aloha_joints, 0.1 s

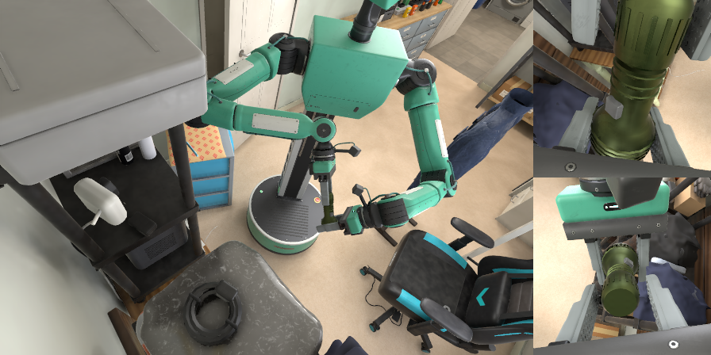R joints 87 37 -85 125 -130 75 17, 570 -51 1309, 63 28 -73, 77 -36 53, 48. L joints 57 22 -52 91 -95 72 -77, 622 -41 1233, 0 -74 -67, -76 44 -48, 48. Torso joints 891. Camera 1043 -282 2021, -58 5 -81, -10 99 13
[0.986, 0.378, -0.916, 1.591, -1.650, 1.248, -1.350, 0.44, 1.520, 0.653, -1.483, 2.189, -2.267, 1.315, 0.305, 0.44, 0.891]

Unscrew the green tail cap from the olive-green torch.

[0.985, 0.378, -0.917, 1.591, -1.650, 1.248, -1.351, 0.35, 1.410, 0.643, -1.370, 2.197, -2.306, 1.384, 0.792, 0.44, 0.893]
